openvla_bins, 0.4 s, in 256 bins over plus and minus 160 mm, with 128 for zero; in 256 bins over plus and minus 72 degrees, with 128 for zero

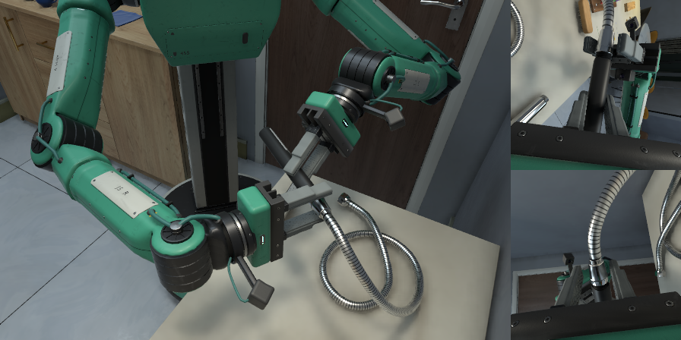R 94 48 575, 90 -29 34, 2 79 61, 38. L 67 5 632, -57 81 -15, -55 -51 -66, 23. Camera 605, 1 -75 -66

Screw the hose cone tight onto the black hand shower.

128 128 128 136 142 110 45 129 128 128 128 128 128 0
